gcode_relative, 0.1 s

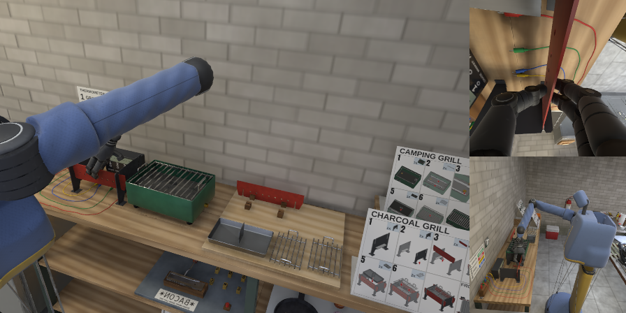R 623 196 129, -17 43 -89, -98 -19 9, 1, tips 0 -12 176, 15 11 179, -15 11 179. Base. Camera -261 -894 932, 80 37 -48, 44 -90 5

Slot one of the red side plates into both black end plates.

G91 G1 X0.5 Y0.1 Z3.0 A0.0 B0.0 C0.0 S6.8
M100 (thumb) 0.0 -1.8 0.0
M100 (index) 0.0 1.1 0.1
M100 (middle) 0.0 1.1 0.2
